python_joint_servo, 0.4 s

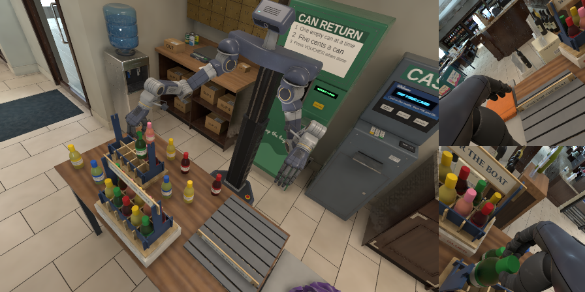R joints 21 61 -37 63 26 -78 13, 688 -220 312, 0 -2 -100, 100 1 0, 19, tips 16 27 124, 25 61 125, 6 62 126, -10 42 56, -22 41 51. L joints 80 32 -37 118 46 -91 -14, 424 410 347, 24 1 -97, -97 -4 -24, 96, tips 15 12 123, 21 -106 124, 4 -106 125, -13 -107 122, -28 -104 102. Torso joints 786. Base. Camera 1110 487 1013, -63 -38 -67, -63 76 15
right.servo_j([0.366, 1.073, -0.652, 1.092, 0.449, -1.357, 0.229])
right.gripper.move(0.019)
right.move_thumb(0.016, 0.027, 0.124)
right.move_index(0.025, 0.061, 0.125)
right.move_middle(0.006, 0.062, 0.126)
right.move_ring(-0.010, 0.042, 0.056)
right.move_little(-0.022, 0.041, 0.051)
left.servo_j([1.401, 0.551, -0.642, 2.055, 0.811, -1.591, -0.245])
left.gripper.move(0.096)
left.move_thumb(0.015, 0.012, 0.123)
left.move_index(0.021, -0.106, 0.124)
left.move_middle(0.004, -0.106, 0.125)
left.move_ring(-0.013, -0.107, 0.122)
left.move_little(-0.028, -0.104, 0.102)
torso.move(0.786)
base.move(0.000, 0.000, 0.000)

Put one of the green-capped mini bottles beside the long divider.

right.servo_j([0.352, 0.964, -0.673, 1.052, 0.392, -1.223, 0.238])
right.gripper.move(0.004)
right.move_thumb(0.018, 0.050, 0.117)
right.move_index(0.022, 0.049, 0.121)
right.move_middle(0.006, 0.050, 0.121)
right.move_little(-0.021, 0.041, 0.051)
